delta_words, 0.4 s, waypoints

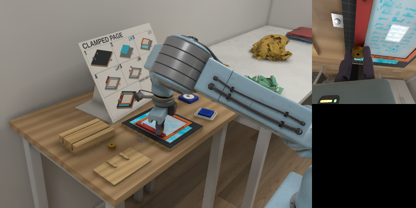R 42 540 876, -1 100 0, 32 0 95, 23. Camera 1383, 2 46 89, 100 -5 0

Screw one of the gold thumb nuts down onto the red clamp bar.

R right 7 down 1 near 8 tipnear 1 cw 54 close 23
